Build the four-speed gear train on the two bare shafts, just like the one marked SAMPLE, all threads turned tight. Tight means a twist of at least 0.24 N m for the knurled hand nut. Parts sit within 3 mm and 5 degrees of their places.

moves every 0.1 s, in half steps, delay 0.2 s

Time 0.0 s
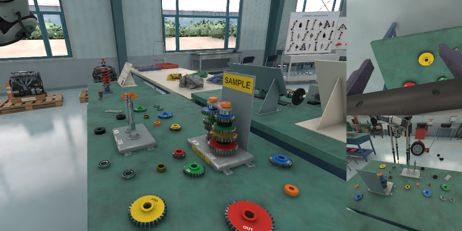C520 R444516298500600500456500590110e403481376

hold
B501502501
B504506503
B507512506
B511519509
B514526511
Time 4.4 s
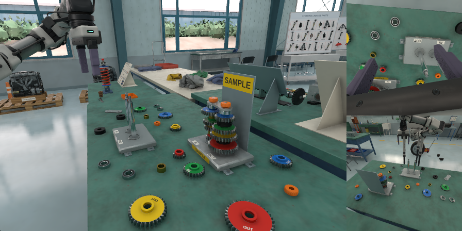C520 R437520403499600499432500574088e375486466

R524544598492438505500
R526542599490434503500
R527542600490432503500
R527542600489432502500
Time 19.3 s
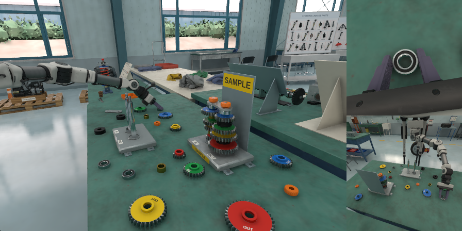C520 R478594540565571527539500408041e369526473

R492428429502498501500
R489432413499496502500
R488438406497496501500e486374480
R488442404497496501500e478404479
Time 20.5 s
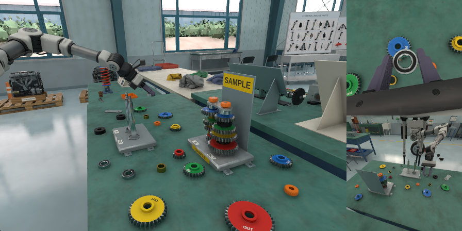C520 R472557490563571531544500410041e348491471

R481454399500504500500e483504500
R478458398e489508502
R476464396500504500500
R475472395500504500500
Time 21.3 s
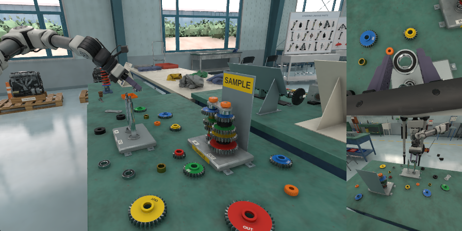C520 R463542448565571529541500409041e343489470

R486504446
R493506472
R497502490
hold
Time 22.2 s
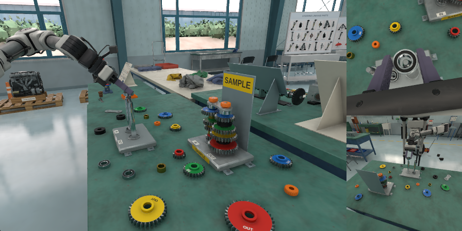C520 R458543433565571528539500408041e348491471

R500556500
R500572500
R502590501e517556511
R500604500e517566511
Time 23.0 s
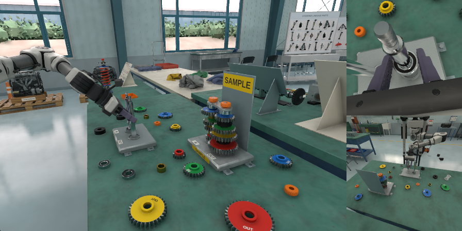C520 R459574433565570528539500408041e354511475

R501534498
hold
hold
R500502500497500501512
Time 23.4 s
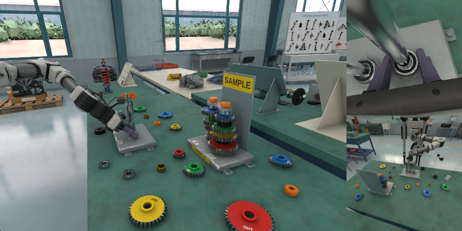C520 R459589433565570528539501408041e355522475

hold
hold
hold
hold
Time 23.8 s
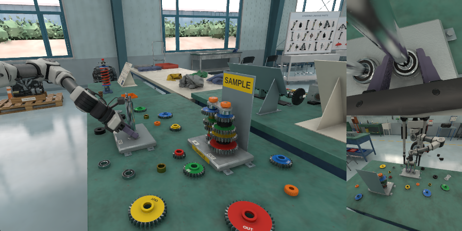C520 R459589433565571528539500408041e355522475

hold
R501498504
R504476506
R510448508
R515418506e502432501
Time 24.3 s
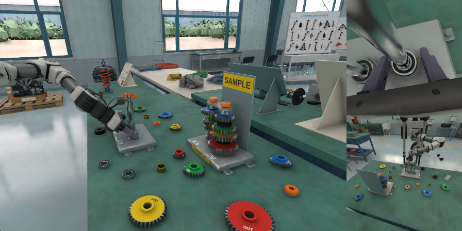C520 R459589433565571527538500408053e355522475

R519402507e503418497
R521392506e505418491
R523394508e500424489
R527394508502502501500
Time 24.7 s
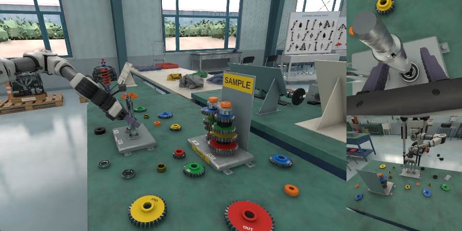C520 R462574435565571527539500408053e355511475

R530400507
R529420502
R530446498
R540480489
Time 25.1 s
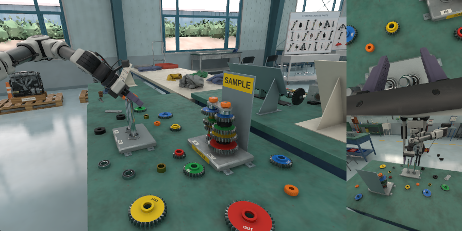C520 R467552436565571527538500408053e356496472

R549508475500498500500
R561526456500490500500
R569534440500484500500e625508473
R571538428501486498500e628512464
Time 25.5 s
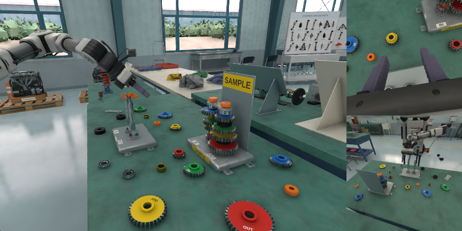C520 R474545435565571527538500408053e364493471

R568542425
R564548423500502500500
R560554424500506500500
R554564428500508500500
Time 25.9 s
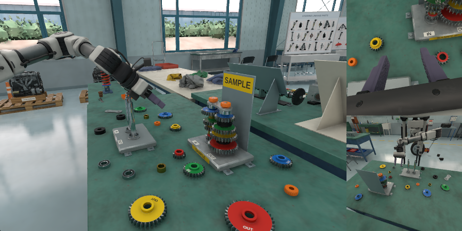C520 R489554420563571533546500411053e389496464

R547576436498510499500
R535590451498508499500e548554473
R523596466500506500500e539556476
R513584481e522548487
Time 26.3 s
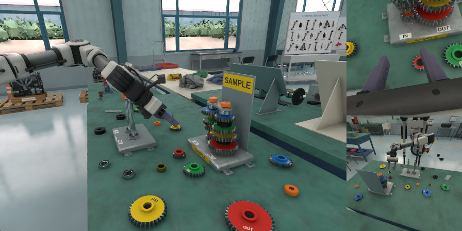C520 R499564407564571531543501410053e406506456

R505564493e511536493
R501534498
hold
R500502500
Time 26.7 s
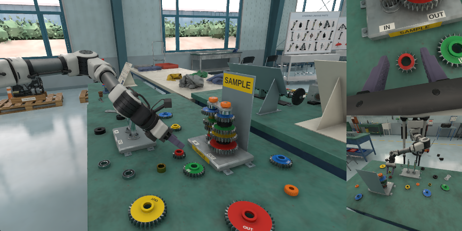C520 R504584401565571528539501408053e411515452

hold
hold
hold
R507510505
R512522509
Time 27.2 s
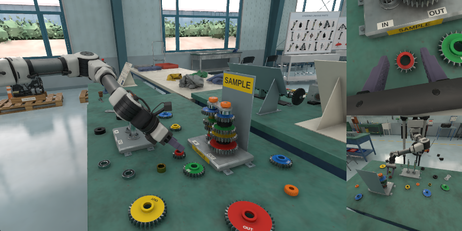C520 R504585401565571528539500408053e412516452

R510530508
R505526504
R500516500
hold
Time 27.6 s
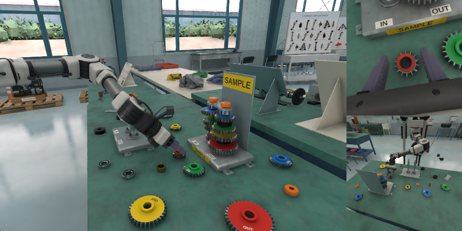C520 R506589402565571528539501408053e412518452

hold
R500500500
R500500500500502500460
R500500500500502500460
R500500500498500499460
hold
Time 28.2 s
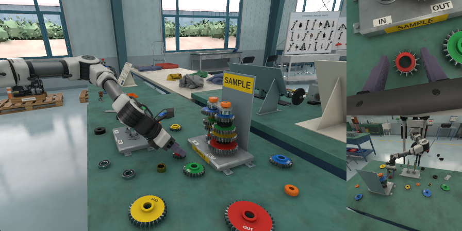C520 R506591402565571528539501408053e412520452

R500500500500500500460
R500500500500500500467
R499496502
R496476505
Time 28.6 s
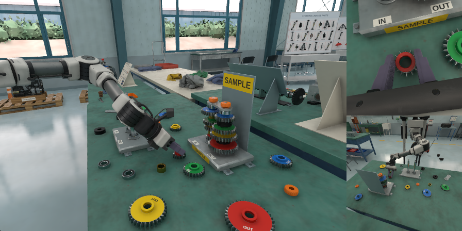C520 R506591402565571527539500408033e412520452

R492450510
R482426521502496501500e479450518
R471412534502494501500e465436526
R463410544500494500500e452438532
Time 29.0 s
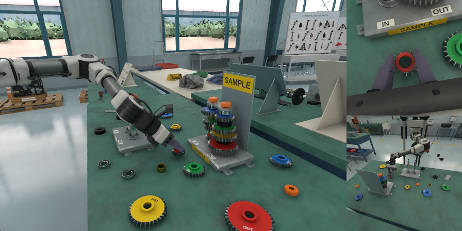C520 R505586403565571527539500408033e410517453

R457412548500492500500e443440534
R455416554501492498500
R452420555500494500500
R451422559500496500500
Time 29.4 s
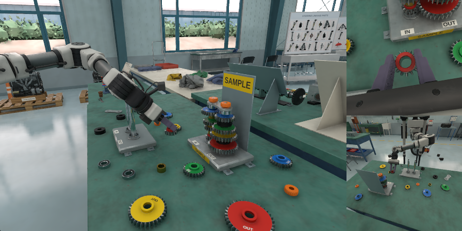C520 R498568411564571530543500410033e401505459

R450426561
R448432566502502501500e408456526
R446440567502504501500e397460524
R439446569501506498500e388472521
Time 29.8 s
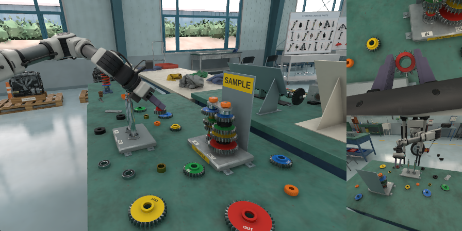C520 R488553422563571532546500411033e386496466

R433452567501508498500e381482516
R426460562500508500500e377486510
R418468555
R413478547500504500500
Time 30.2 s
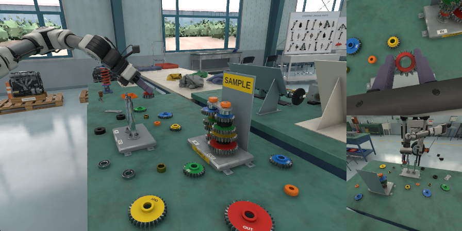C520 R477542435564570530543500410033e363489470

R411488540
R430500530
R453508519
R478510509
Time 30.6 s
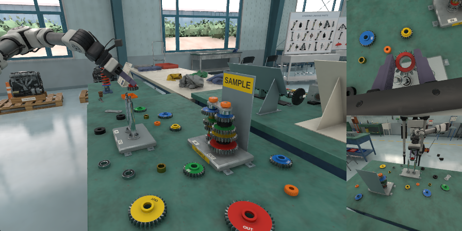C520 R458536446565571528539500408033e338489470

R492506504500500500500
hold
hold
R502518505
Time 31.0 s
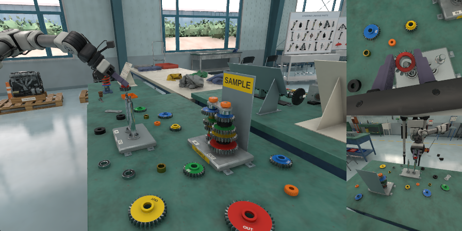C520 R451538449565571527539500408033e329491469

R504538508e504516506
R502548507e502522507
R499544502
R500550500
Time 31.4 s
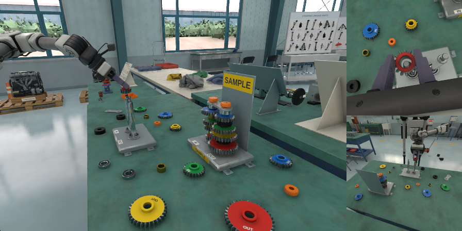C520 R452542450565571527539500408033e330493469

R500560500
R500582500
R502598501e512568513
R502606501e509574512
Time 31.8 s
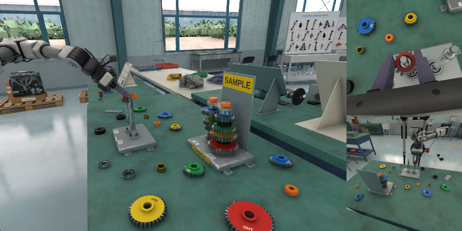C520 R452552450565571527539500408033e331500471

R502602501e505576508
R502586501
R500564500
R500532500
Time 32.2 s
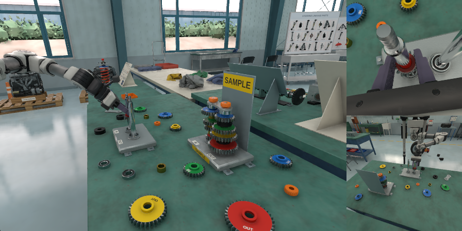C520 R452573450565571527538500408032e333515473

R500512500
hold
hold
R500500500500500500520
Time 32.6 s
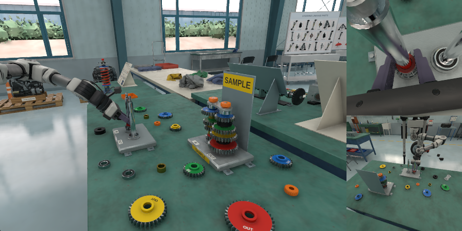C520 R452582450565571528538501408032e334522473

hold
hold
hold
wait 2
R498484499e497482501
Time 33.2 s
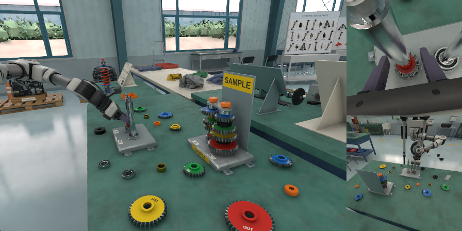C520 R452582450565571528539501408052e334522473

R492458499e491460501
R488428498
R486404497e484426492
R488390491e483414489
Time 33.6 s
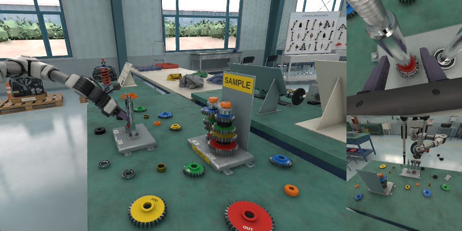C520 R451576450565571528539500408052e333518473

R491386488e484412486
R496388482500498500500e495418483
R505390474e508424484
R520402463500498500500e534432489
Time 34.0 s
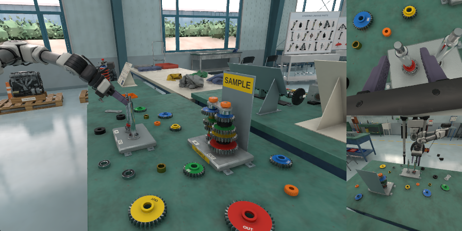C520 R449554448565571528539500408052e329502471

R537422452500496500500
R554454441500494500500e599476509
R568490431500494500500e629506513
R578516426500494500500e645510506
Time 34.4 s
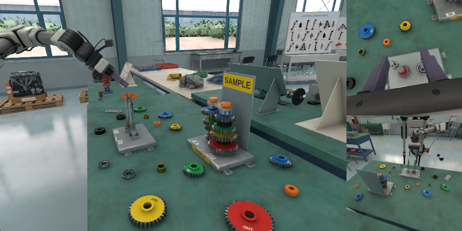C520 R454535440564571529541500409052e336488469

R579528423
R578530422500496500500
R574534419500496500500
R573536418500496500500
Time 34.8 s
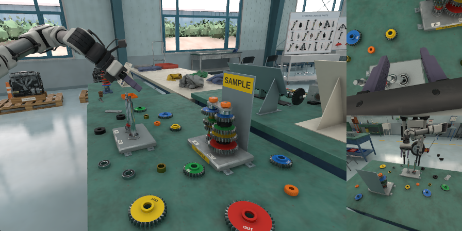C520 R469538424563571532545500410052e364488470

R571538417
R569540417500498500500
R566540413
R566542413
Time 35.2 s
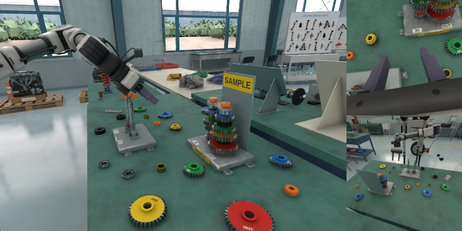C520 R484546407562571533547500412052e391490461

R566540413
R564540413500502500500
R565538411500504500500
R565538409500506500500e567520420
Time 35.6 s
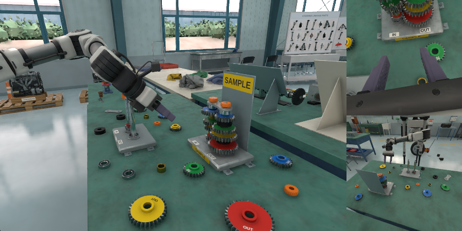C520 R498554390562571534547500412052e412496448

R567538410498508499500e561512416
R569536410498508499500e554518416
R569534410498510499500
R567534410500512500500
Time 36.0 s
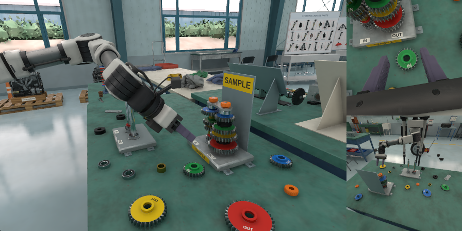C520 R512562371563571531544500410052e427500431

R567532410500512500500
R567534410498512499500
R569536410499514497500
R568544414499514497500
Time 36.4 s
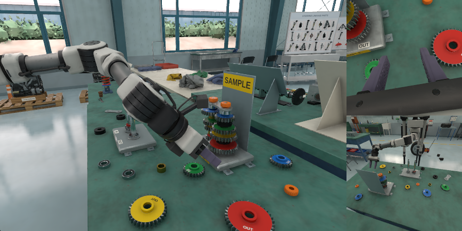C520 R525569352565571527537501407052e437507413

R564552417498514499500
R553556432498510499500
R535554455501506498500
R519540477501504498500
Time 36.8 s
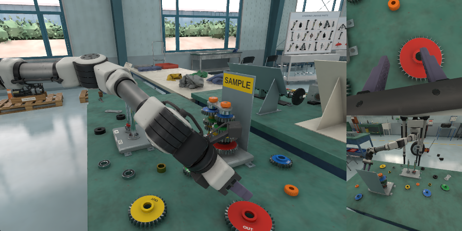C520 R539578335567571520529500404052e441517393

R508520495
R502506501
hold
hold
